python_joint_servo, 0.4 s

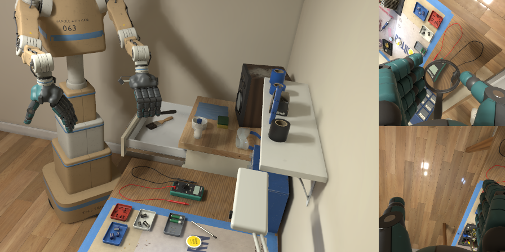R joints 63 25 40 21 -104 -59, 700 -344 1130, -1 0 -100, 54 84 0, 156, tips 0 -96 181, 43 93 184, 14 93 184, -14 93 184, -43 93 184. L joints 69 2 37 10 -76 7, 807 61 1139, 42 -10 -90, -89 14 -43, 75, tips 0 52 180, 43 -49 183, 14 -49 183, -14 -49 183, -43 -48 183. Torso joints 709. Camera 2114 -657 1973, -69 51 -52, 55 83 9
right.servo_j([1.099, 0.430, 0.700, 0.371, -1.818, -1.026])
right.gripper.move(0.156)
right.move_thumb(0.000, -0.096, 0.181)
right.move_index(0.043, 0.093, 0.184)
right.move_middle(0.014, 0.093, 0.184)
right.move_ring(-0.014, 0.093, 0.184)
right.move_little(-0.043, 0.093, 0.184)
left.servo_j([1.200, 0.036, 0.646, 0.173, -1.325, 0.128])
left.gripper.move(0.075)
left.move_thumb(0.000, 0.052, 0.180)
left.move_index(0.043, -0.049, 0.183)
left.move_middle(0.014, -0.049, 0.183)
left.move_ring(-0.014, -0.049, 0.183)
left.move_little(-0.043, -0.048, 0.183)
torso.move(0.709)

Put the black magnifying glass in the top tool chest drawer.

right.servo_j([1.100, 0.430, 0.699, 0.371, -1.818, -1.027])
left.servo_j([0.991, 0.044, 0.944, 0.134, -1.493, 0.183])
left.gripper.move(0.061)
left.move_thumb(0.000, 0.022, 0.174)
left.move_index(0.043, -0.035, 0.181)
left.move_middle(0.014, -0.034, 0.181)
left.move_ring(-0.014, -0.034, 0.181)
left.move_little(-0.043, -0.035, 0.181)
